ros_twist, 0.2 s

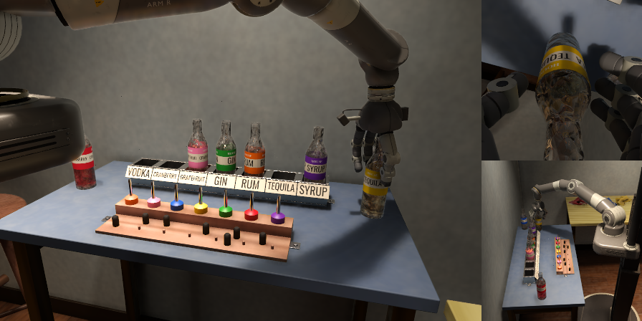R 719 -412 125, 6 -8 -99, 85 53 0, 76, tips 0 -50 176, 30 48 178, 0 49 178, -30 48 178. Camera -139 -516 406, 82 48 -31, 51 -86 1

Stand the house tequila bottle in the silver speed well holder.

twist: {linear: {x: 0.000, y: 0.000, z: 0.000}, angular: {x: 0.00, y: 0.00, z: 0.00}}
gripper: {position: 0.066}
thumb: {thumb_x: 0.000, thumb_y: 0.044, thumb_z: 0.000}
index: {index_x: 0.000, index_y: -0.038, index_z: 0.000}
middle: {middle_x: 0.000, middle_y: -0.042, middle_z: 0.001}
ring: {ring_x: 0.000, ring_y: -0.039, ring_z: -0.001}
